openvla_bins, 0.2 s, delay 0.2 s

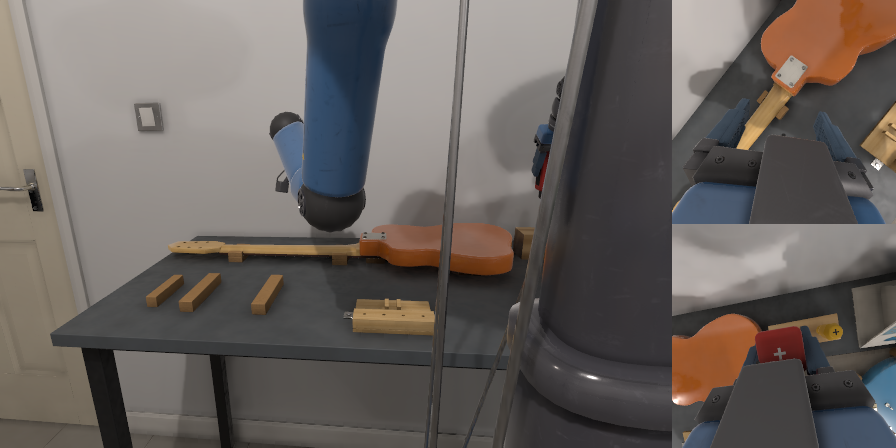R 552 -141 1026, 7 72 69, 99 1 -12, 46. L 2 -57 976, 48 65 59, 39 45 -80, 94. Base. Camera 391, -2 -96 -27

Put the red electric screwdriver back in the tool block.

129 130 128 130 128 127 99 128 128 128 128 128 128 255 128 128 128
